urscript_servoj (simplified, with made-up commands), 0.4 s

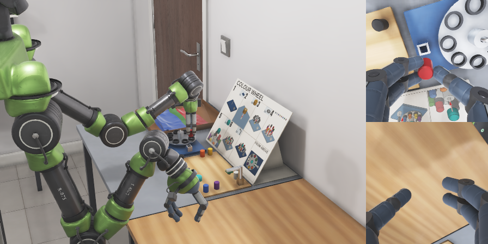R joints 12 8 142 -17 -108 -162, 446 -324 142, 9 1 -100, -77 64 -7, 40, tips 0 -29 145, 12 27 146, -12 28 147. L joints 0 42 77 -39 -101 -123, 702 292 107, 0 1 -100, 32 95 1, 11, tips 0 15 145, 12 -13 147, -12 -13 147. Torso joints 507. Base. Camera 15 -1468 972, 32 86 -40, 93 -36 -2
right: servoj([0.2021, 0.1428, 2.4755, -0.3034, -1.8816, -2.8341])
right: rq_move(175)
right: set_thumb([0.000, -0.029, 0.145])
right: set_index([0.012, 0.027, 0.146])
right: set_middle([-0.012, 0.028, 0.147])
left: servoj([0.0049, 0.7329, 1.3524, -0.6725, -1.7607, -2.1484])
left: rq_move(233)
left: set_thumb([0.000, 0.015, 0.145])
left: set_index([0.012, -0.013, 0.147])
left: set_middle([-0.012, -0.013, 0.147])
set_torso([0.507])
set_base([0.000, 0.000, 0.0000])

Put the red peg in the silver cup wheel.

right: set_middle([-0.012, 0.027, 0.147])
left: servoj([0.1209, 0.8104, 1.1833, -0.6012, -1.5753, -2.2432])
left: rq_move(255)
left: set_thumb([0.000, 0.009, 0.143])
left: set_index([0.012, -0.008, 0.145])
left: set_middle([-0.012, -0.008, 0.145])
